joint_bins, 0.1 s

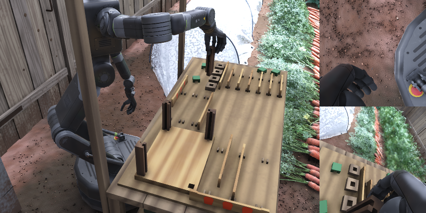R joints -21 107 21 115 98 -44 9, 429 -340 1059, 1 1 -100, 91 41 1, 21, tips 15 29 124, 21 65 126, 4 65 125, -12 58 122, -28 61 109. L joints 22 19 -96 33 66 -25 27, 170 250 411, -65 5 -76, -76 8 65, 42, tips 15 -18 125, 21 -75 125, 4 -75 125, -12 -76 122, -27 -78 109. Torso joints 326. Base. Camera -329 -1444 1672, 34 75 -57, 91 -42 -1

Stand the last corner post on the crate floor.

144 98 131 134 111 97 130 18 128 128 128 128 128 128 128 128 128 128 128 128 128 128 128 128 128 128 128 128 128 128 110 128 128 128 128 128 128 128 128 128 128 128 128 128 128 128 128 128 128 128
